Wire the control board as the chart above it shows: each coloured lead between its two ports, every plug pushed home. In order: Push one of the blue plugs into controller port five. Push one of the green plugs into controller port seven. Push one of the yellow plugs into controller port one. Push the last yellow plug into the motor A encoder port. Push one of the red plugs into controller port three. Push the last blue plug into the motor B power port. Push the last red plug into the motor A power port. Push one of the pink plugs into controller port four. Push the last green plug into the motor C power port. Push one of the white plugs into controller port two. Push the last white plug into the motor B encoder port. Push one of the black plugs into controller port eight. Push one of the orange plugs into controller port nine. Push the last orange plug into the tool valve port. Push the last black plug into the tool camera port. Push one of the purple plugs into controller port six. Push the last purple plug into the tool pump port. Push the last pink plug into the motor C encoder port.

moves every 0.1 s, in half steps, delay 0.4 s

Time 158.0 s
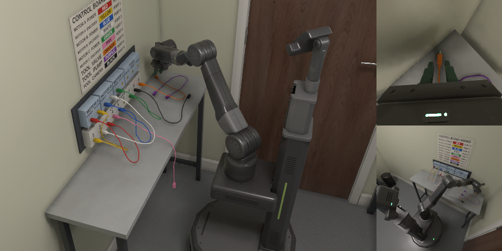C537 R457791752472587540581500558025e514707652

R501498498502500501500
R501498498
hold
R501498498500500500475
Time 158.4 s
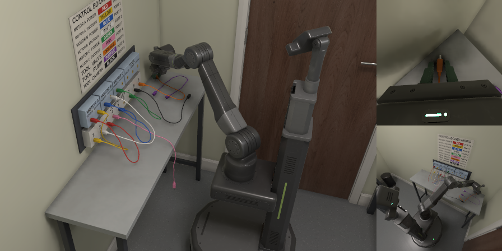C537 R455796754471587541581500558025e512710655

hold
hold
hold
hold
hold
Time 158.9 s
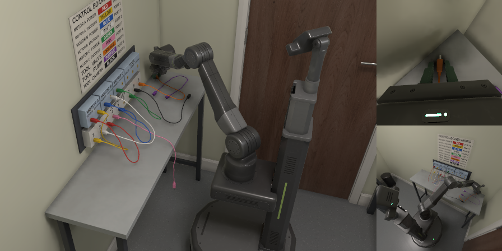C537 R455796755471587541582500558022e512710655

R511468485
R521438470500498500500
R538416452500488500500
R551414438500478500500
R562424421501468503500
R564444406503460504500
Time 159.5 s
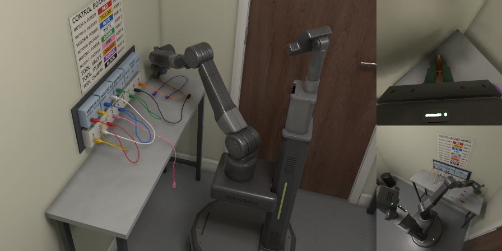C537 R456792753471586541581500558013e515706651

R556466391508460511500
R543482381510462516500
R524482374508466515500
R503478373506470512500
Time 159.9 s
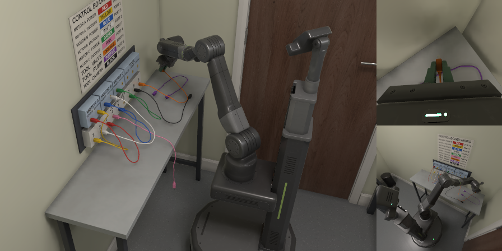C537 R468776738463585536569500572013e530691637

R483476372502476505500
R470472375500480500500
R460458384497484496500
R456442397496488494500
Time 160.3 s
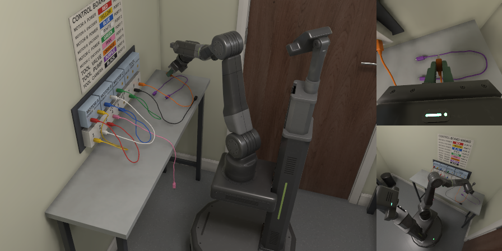C537 R475771713445578530547500588013e544681618

R458418416496490494500
R463398434496494494500
R466390442496496494500
R461398442497496492500
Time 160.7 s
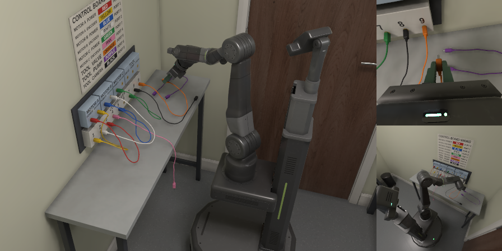C537 R469763687442579522535500594013e552677604

R443432438497496488500
R424476440495496487500
R419526462496498489500
R428558488496500494500
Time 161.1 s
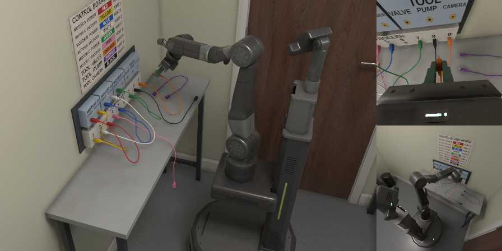C537 R461742673446582518531500595013e557676597

R442554506
R455532512
R475514506
hold
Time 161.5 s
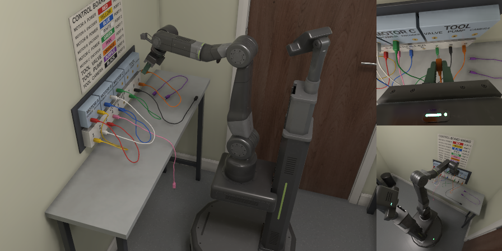C537 R445740662453587515530500596013e546678601

R503498499
hold
hold
hold
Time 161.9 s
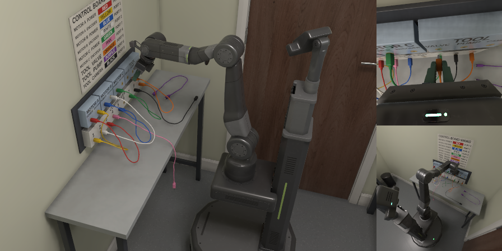C537 R437747664453587514530500595013e539679604

hold
R502498501
hold
hold
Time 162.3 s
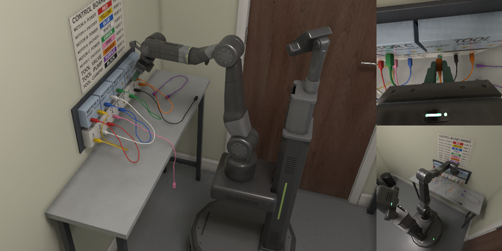C537 R437747664453587514530500595013e539679604

R503500499
hold
hold
hold
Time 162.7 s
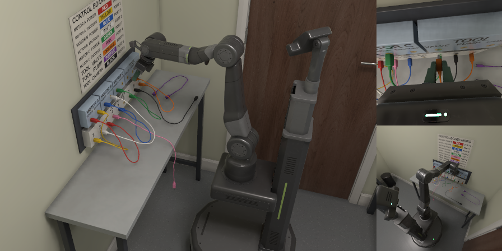C537 R437747664453587514530500595013e539679604

R500498500
R496498500502498501500
R493500501
R492500503501500503500
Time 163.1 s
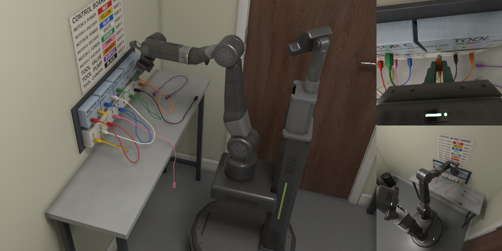C537 R437747664453587514530500595013e539679604

R492498503
R490498502
R490498502
R490498502
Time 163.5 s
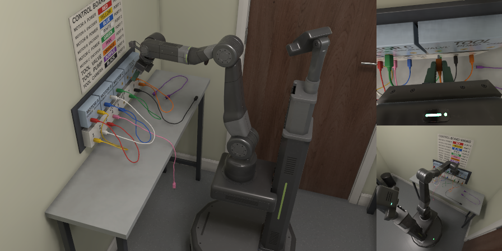C537 R436747665452587515529500596013e539679604

R492498503
R490498502
R488500503
R485500504
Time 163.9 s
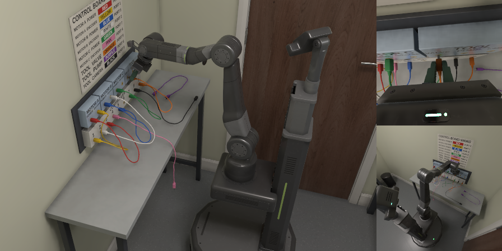C537 R434747666452587515529500596013e537680605

hold
R497500501
R503500499
hold
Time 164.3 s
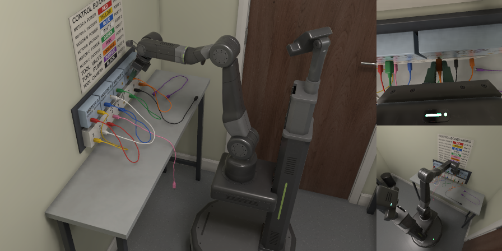C537 R432747666453587514529500596013e535680606

hold
R503498499500500500514
R503498499500500500512
hold
